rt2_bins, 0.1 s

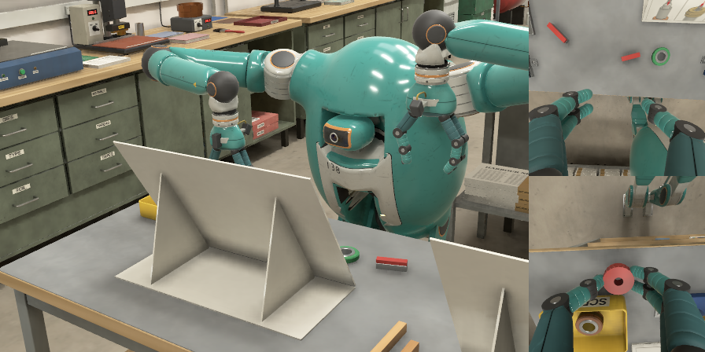R 313 -234 49, 0 1 -100, 0 100 1, 32, tips 0 -24 144, 12 25 146, -12 25 146. L 363 277 206, 0 0 -100, -1 -100 0, 68, tips 0 43 146, 12 -42 146, -12 -42 146. Base. Camera 1498 726 637, -76 -55 -35, -57 82 -5

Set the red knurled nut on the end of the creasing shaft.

0 128 128 140 128 128 133 220 128 128 128 128 128 128 128 128 128 128 128 128 128 128 128 117 128 128 128 128 128 128 128 128 128 128 128 128
